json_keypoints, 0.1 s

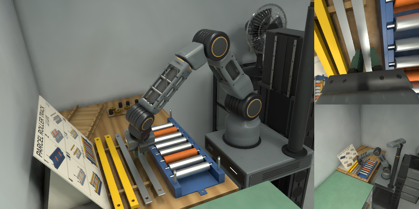R 506 -5 48, 0 -38 -93, -100 0 1, 21. Base. Camera 691 813 616, -28 -86 -42, -94 34 -8
{"arm": {"points": [507.1, 39.8, 159.5, 527.0, -5.4, 48.2, 486.0, -5.4, 48.5]}, "base": [0.0, 0.0, 0.000]}

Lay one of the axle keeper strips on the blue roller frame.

{"arm": {"points": [499.4, 40.2, 203.5, 508.9, -5.0, 92.3, 488.9, -5.0, 92.4]}}
